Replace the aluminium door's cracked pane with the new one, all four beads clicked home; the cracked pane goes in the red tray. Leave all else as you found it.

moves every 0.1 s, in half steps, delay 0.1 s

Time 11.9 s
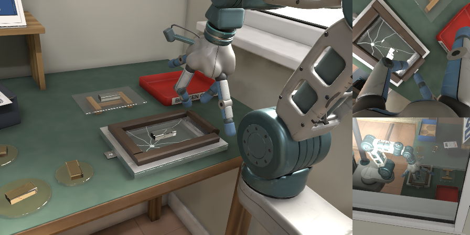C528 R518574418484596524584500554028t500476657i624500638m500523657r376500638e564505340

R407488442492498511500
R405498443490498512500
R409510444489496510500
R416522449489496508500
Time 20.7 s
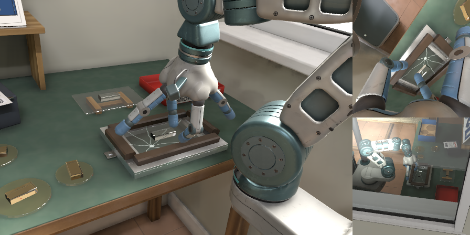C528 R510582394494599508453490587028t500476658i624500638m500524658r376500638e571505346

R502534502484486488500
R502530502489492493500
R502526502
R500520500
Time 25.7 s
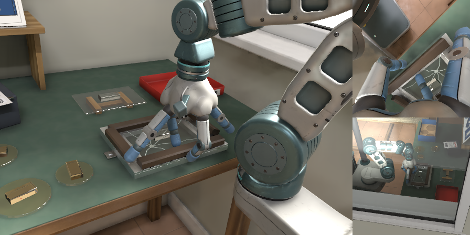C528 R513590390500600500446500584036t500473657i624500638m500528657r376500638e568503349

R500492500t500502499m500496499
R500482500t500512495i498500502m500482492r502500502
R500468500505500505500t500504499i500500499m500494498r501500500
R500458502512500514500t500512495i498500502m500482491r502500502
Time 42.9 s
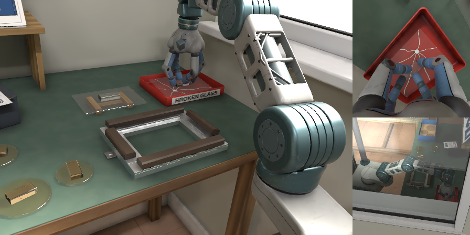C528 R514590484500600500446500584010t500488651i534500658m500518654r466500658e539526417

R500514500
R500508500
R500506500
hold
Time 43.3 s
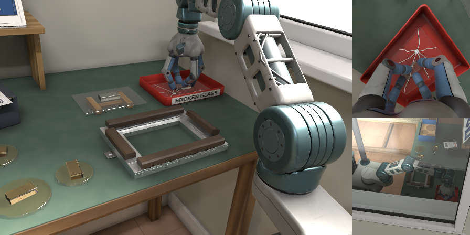C528 R514592484500600500446500584009t500489650i534500658m500517654r466500658e539526417

hold
Rt500501500i482500494m500490495r518500494
R500502500t500501500i500500499m500501500r501500500
Rt500498500i502500500m500502500r498500500
Rt500496500i504500499m500504500r496500499
Rt500483504i509500500m500515502r491500499
Rt500469506i514500499m500526502r486500499
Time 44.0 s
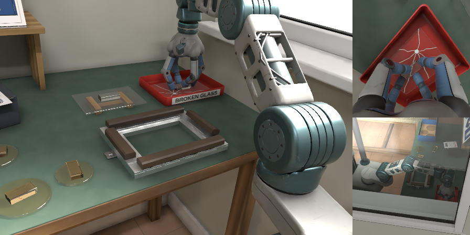C528 R514592484500600500446500584015t500486650i537500658m500521654r463500658e539526417

Rt500470506i508500500m500522503r492500500
Rt500484503m500512501r499500499
Rt500496502i498500500m500504501r503500500
Ri497500500
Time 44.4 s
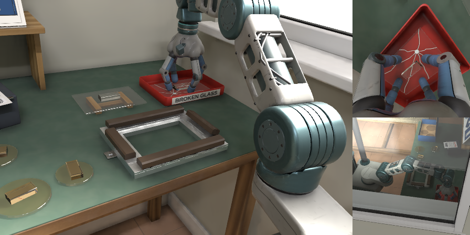C528 R514592484500600500446500584068t500456657i547500658m500543657r454500657e539526417

hold
R500494500
R500486500
R500476500
R500466500
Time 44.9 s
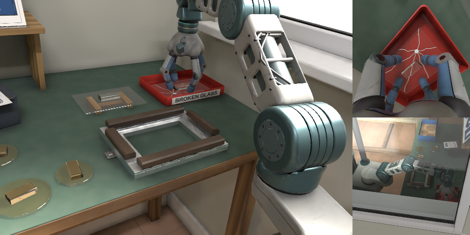C528 R514590484500600500446500584068t500456658i544500658m500544657r456500658e539526417

R498460498509500505500
R495458495523500509500
R494458489532500512500
R488458486534500513500
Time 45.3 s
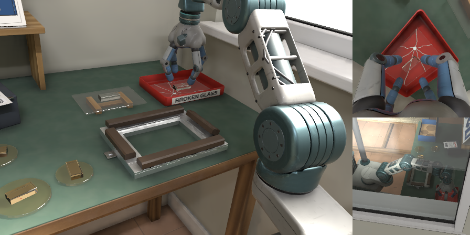C528 R513583484497600508446492584068t500456658i544500658m500544657r456500658e541520412

R479460481530500514500
R466460473526500514500
R448466463518500514500
R431474453506498511500
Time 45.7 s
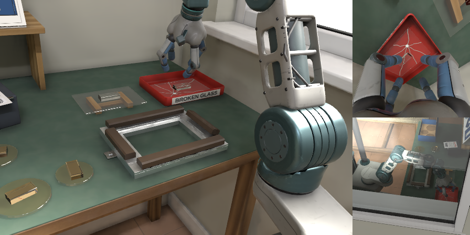C528 R507574480486594531449466579068t500456658i544500658m500544657r456500658e546505393

R420484447497498508500
R413492442495498507500
R411496440495498507500
R411500440493498507500
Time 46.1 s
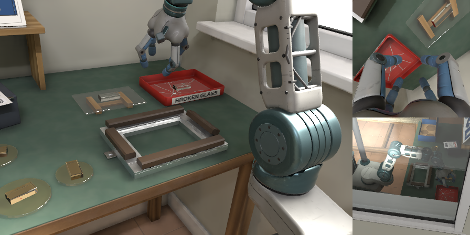C528 R492571470480593531450463578068t500456658i544500658m500544657r456500658e543504389

R411504442493498507500
R411508444493498507500
R420514449493498505500
R433524457490498501500
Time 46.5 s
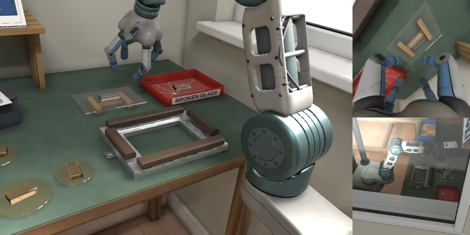C528 R472572456475593526451465580068t500456658i544500658m500544657r456500658e534505385

R453530468487500494500
R471534482482500484500
R485526494483500482500
R494514501
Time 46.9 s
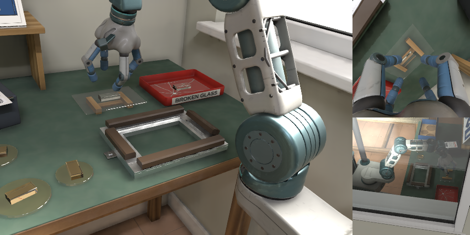C528 R463577450480596517449475582068t500456658i544500658m500544657r456500658e527508387

hold
hold
hold
R500514500490500489500
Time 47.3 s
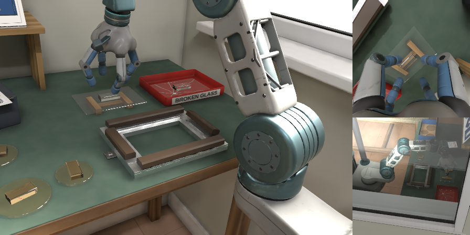C528 R463579450484598514448480583068t500456658i544500658m500544657r456500658e524510390

R498528502483500480500
R496538503481498477500
R498534500483498482500
R500528500490500489500
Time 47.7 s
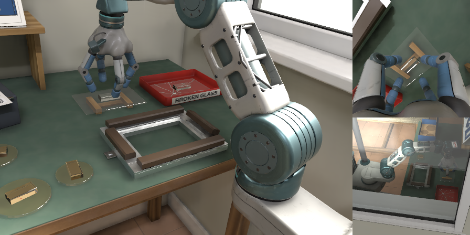C528 R463584450495600504446494584068t500456658i544500658m500544657r456500658e516517395

R500524502
R500516500
R500510500
R500506500
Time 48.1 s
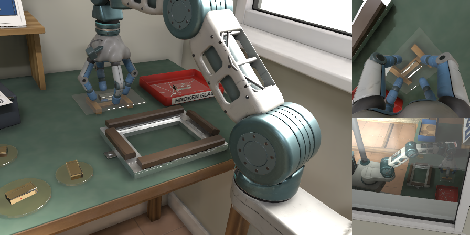C528 R463589450500600500446500584068t500456658i544500658m500544657r456500658e513522398

hold
Rt500499500
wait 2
Rt500512500i488500500m500488500r512500500
hold
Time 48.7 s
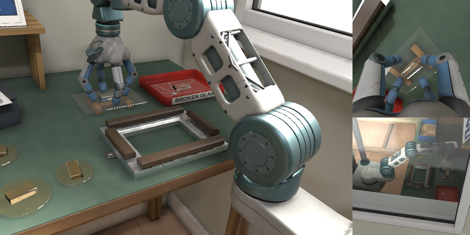C528 R463589450500600500446500584064t500458658i542500658m500542658r458500658e513522398

Rt500512500i487500500m500488500r513500500
Rt500512500i487500500m500488500r513500500
Rt500512500i500500499m500488500r500500499
Rt500513500m500488500
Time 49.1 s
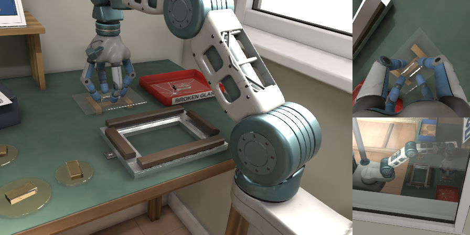C528 R463589450500600500446499584036t500473658i535500659m500528658r465500659e513522398

Rt500502498i489500496m500496498r511500496
Rt500506495i477500492m500488493r523500492
Rt500511491i467500486m500480486r534500486
Rt500514492i464500483m500478486r536500483
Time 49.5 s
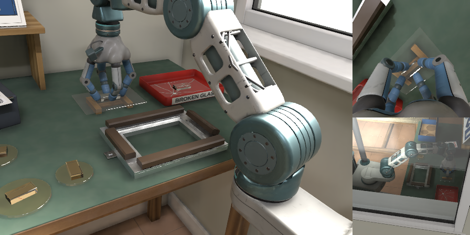C528 R463589450500600500446500584016t500482654i534500658m500518654r466500658e513522398

Rt500511494i464500483m500480488r536500483
Rm500482489
hold
Rt500510495
hold
R500502500
R500496500
R502488500
R502472498505500505500m500482490
R504460497512500512500t500509495m500483490
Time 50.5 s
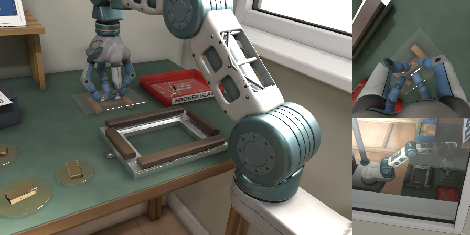C528 R463588450500600500446500584014t500483654i534500658m500517653r466500658e514520397

R507454493521500519500r536500482
R511454490526500525500t500509496i464500482m500484491
R516452482528500526500m500488493
R526454472526500525500
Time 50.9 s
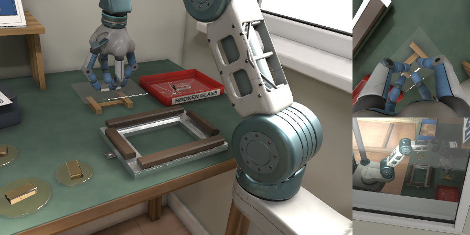C528 R464579449485598516447479582009t500483653i534500658m500512651r466500658e527507386

R538456456516500516500
R551462444t500508496
R563474430
R571486419497500496500
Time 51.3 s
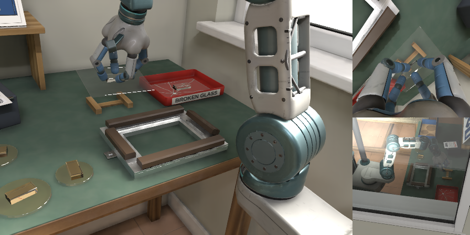C528 R471571441475593526450465579009t500483654i534500658m500512651r466500658e538501375

R577492414495500497500e582490438
R577498414e585500442
R577508416495500497500
R573516419493500495500
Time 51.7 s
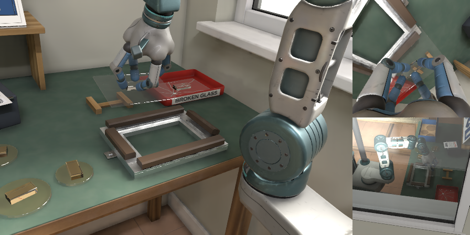C528 R486570425476594525450466580009t500483654i534500658m500512651r466500658e556499361

R559528433491500491500
R546538451486500486500
R528544468479500479500
R516546482472500476500
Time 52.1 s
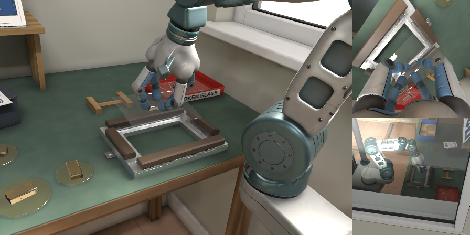C528 R500577410483597518448475582010t500483654i534500658m500512651r466500658e566501354

R505542493472500476500t500507497i463500481m500487492r537500481
R502536500479500479500
R500526500486500486500
R500518500
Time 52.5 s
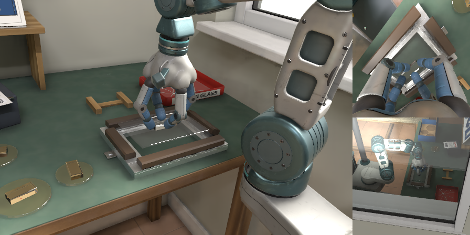C528 R502585408499600502446498584010t500483654i534500658m500512651r466500658e555499363

R500510500
hold
hold
hold
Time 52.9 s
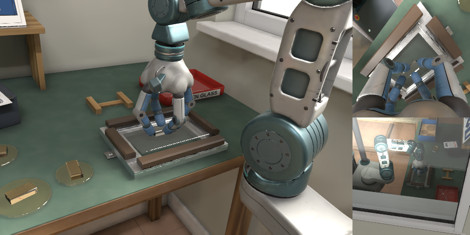C528 R501587408500600500446500584010t500483654i534500658m500512651r466500658e554499364

R500506500
R500514500
R500514500
R502510500
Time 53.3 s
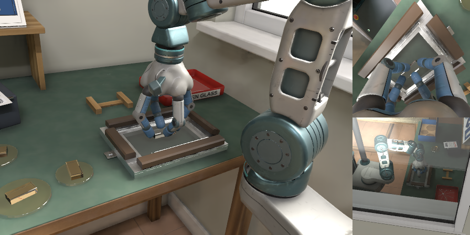C528 R501589408500600500446500584010t500483654i534500658m500512651r466500658e553499364

R500508500t500507497m500488493
hold
R500502500m500488494
hold
Ri463500480
R500502502t500506497
R498500502
R499500504r538500480
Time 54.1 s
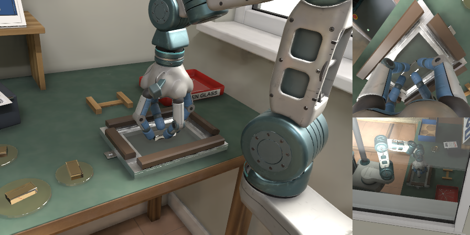C528 R501590408500600501446499584010t500483654i534500658m500512650r466500658e553499364

hold
R498500502
R498502502i462500480m500489495
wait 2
R500500500
R502500498
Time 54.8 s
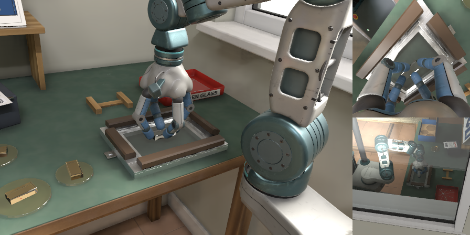C528 R501590408500600500446500584010t500483654i534500658m500512650r466500658e553499364

R503500495t500506498
R505500493
R503502495
hold
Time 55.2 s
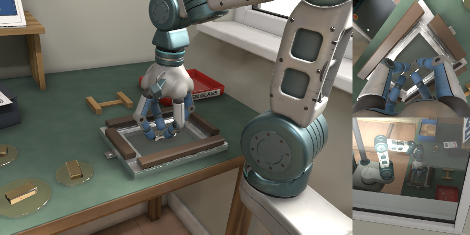C528 R502590408499600501446499584010t500483655i534500658m500512650r466500658e554499364

hold
R500502498
R498500498
R496500499i462500479
R494500499
R496502501
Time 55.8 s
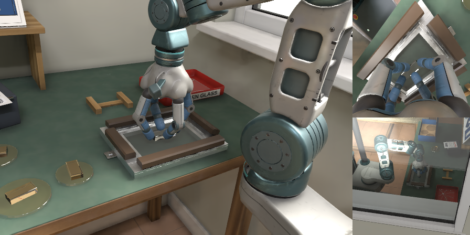C528 R501590407500600501446499584010t500483655i534500658m500512650r466500658e553499364

Rr538500479
Rm500490496
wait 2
R496502501
R494500503
hold
R494502503
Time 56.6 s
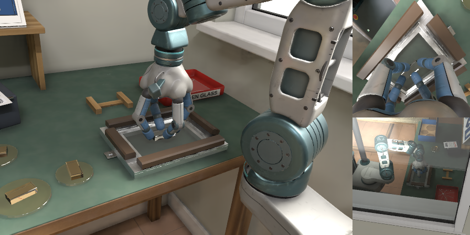C528 R501590408500600500446499584010t500483655i534500658m500512650r466500658e553499364

hold
Rt500505497m500491496
hold
Rr539500479
Rm500491497
hold
Ri461500479
R496502499
R497500496m500492497
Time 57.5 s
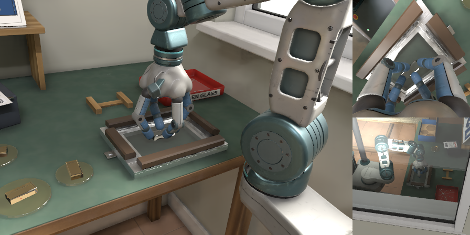C528 R501590408500600501446499584010t500482654i534500658m500512650r466500658e553499364

R499500494
R501500492t500505498i461500478
R501502492
hold
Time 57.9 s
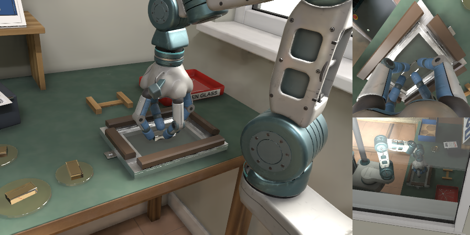C528 R501590407499600501446499584010t500483654i534500658m500512650r466500658e553499363

R499502496498498498500
Rr539500478
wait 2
R498502498
R496500503
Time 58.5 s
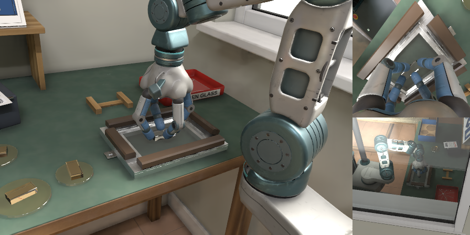C528 R501590407500600501446499584010t500483654i534500658m500512650r466500658e553499364

R495500507
R495502511
Rm500492498
Rm500493498
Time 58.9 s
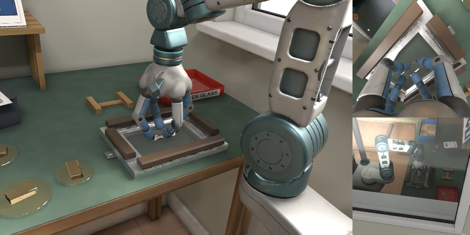C528 R501590408500600500445500584010t500482655i534500658m500512650r466500658e552499365

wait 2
R500502502
R504500497
R505500493
R507502491
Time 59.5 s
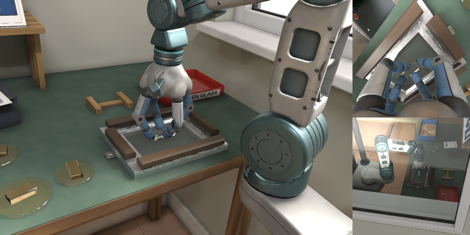C528 R501590408500600500446500584010t500483655i534500658m500512650r466500658e553499364

R505502493
hold
hold
R501502494
R497500496
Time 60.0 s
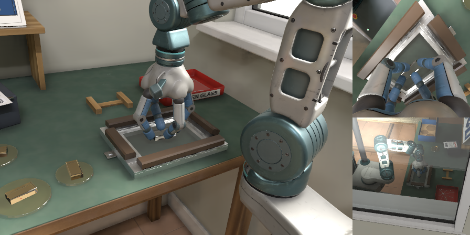C528 R502590408499600501446499584010t500483655i534500658m500513651r466500658e554499363

R493500497
R492502497
Rm500493498
hold
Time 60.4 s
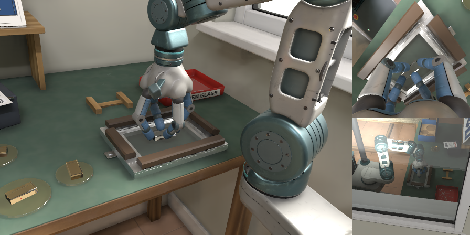C528 R501590407500600501446500584010t500483655i534500658m500512650r466500658e553499364

hold
R492502499
R490500501
R488500504m500494499
R488502504
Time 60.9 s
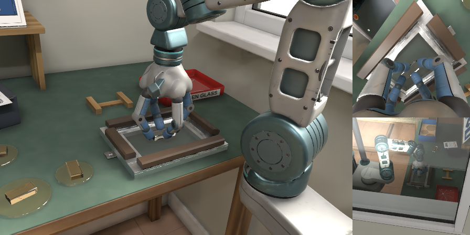C528 R501590408500600500446500584010t500483655i533500658m500512650r466500658e552499364

hold
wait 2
R492502497
R495500493m500495499
R498500488
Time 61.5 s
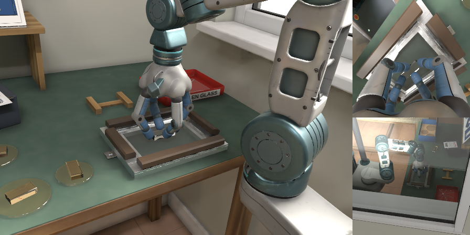C528 R501590408500600500446500584010t500483655i533500658m500512650r466500658e552499364

R500502486m500494499
R498502486
hold
R497504490
